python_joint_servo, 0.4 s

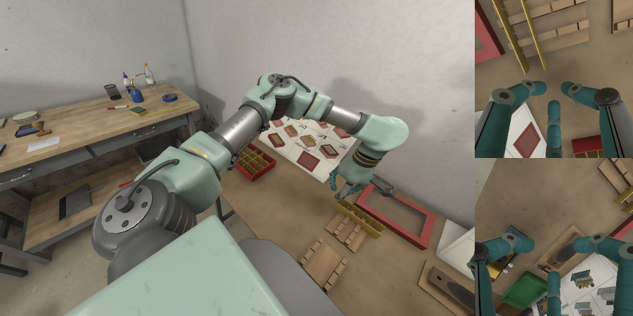R joints 92 43 -77 110 143 -129 105, 461 -203 1040, 0 0 -100, 98 17 0, 53, tips 0 -35 136, 30 18 136, -30 17 136. L joints 100 21 -108 86 128 -92 104, 547 97 953, 0 1 -100, -97 -26 0, 22, tips 0 19 146, 17 -10 147, -17 -9 147. Torso joints 371. Base. Head 52 43. Camera 78 64 1411, 45 57 -69, 79 -62 0
right.servo_j([1.606, 0.744, -1.341, 1.925, 2.495, -2.259, 1.834])
right.gripper.move(0.053)
right.move_thumb(0.000, -0.035, 0.136)
right.move_index(0.030, 0.018, 0.136)
right.move_middle(-0.030, 0.017, 0.136)
left.servo_j([1.754, 0.369, -1.887, 1.496, 2.235, -1.601, 1.818])
left.gripper.move(0.022)
left.move_thumb(0.000, 0.019, 0.146)
left.move_index(0.017, -0.010, 0.147)
left.move_middle(-0.017, -0.009, 0.147)
torso.move(0.371)
base.move(0.000, 0.000, 0.000)
head.move(0.905, 0.754)

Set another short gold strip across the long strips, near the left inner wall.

right.servo_j([1.606, 0.743, -1.341, 1.925, 2.495, -2.258, 1.835])
right.move_index(0.030, 0.017, 0.136)
right.move_middle(-0.030, 0.018, 0.136)
left.servo_j([1.643, 0.185, -1.832, 1.300, 2.182, -1.614, 1.580])
left.move_index(0.016, -0.009, 0.147)
